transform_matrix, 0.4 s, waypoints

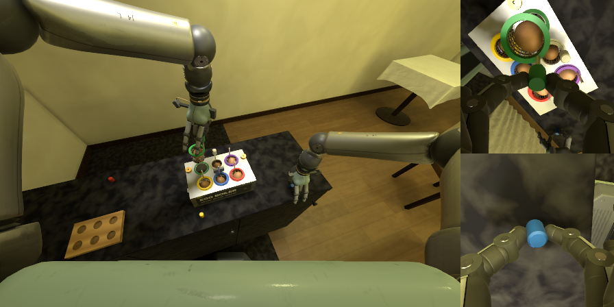R 481 -312 907, 0 -1 -100, -98 -22 0, 13, tips 0 -17 144, 23 78 145, 0 14 147, -23 78 145. L 545 105 1197, -4 9 -100, 92 -38 -7, 11, tips 0 15 144, 23 -83 143, 0 -14 145, -23 -77 146. Base. Head 0 52. Camera 132 -2 1613, 62 0 -79, 0 -100 0
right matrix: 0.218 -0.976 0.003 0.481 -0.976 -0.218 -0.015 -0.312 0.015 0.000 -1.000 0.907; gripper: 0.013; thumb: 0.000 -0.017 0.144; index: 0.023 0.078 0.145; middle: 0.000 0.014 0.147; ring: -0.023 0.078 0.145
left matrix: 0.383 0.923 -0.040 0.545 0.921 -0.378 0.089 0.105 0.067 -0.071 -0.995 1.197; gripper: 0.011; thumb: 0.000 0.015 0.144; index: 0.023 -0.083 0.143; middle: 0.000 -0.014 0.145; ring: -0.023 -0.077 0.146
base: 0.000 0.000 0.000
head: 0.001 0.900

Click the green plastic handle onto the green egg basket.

right matrix: 0.225 -0.974 -0.003 0.481 -0.974 -0.225 -0.007 -0.311 0.006 0.004 -1.000 0.907; gripper: 0.000; thumb: 0.000 -0.006 0.140; middle: 0.000 -0.004 0.139; ring: -0.023 0.077 0.146
left matrix: -0.326 0.942 -0.084 0.563 0.942 0.330 0.051 0.120 0.076 -0.063 -0.995 1.169; gripper: 0.001; thumb: 0.000 -0.016 0.126; index: 0.023 -0.082 0.144; middle: 0.000 0.032 0.109
base: 0.000 0.000 -0.001
head: -0.001 0.900
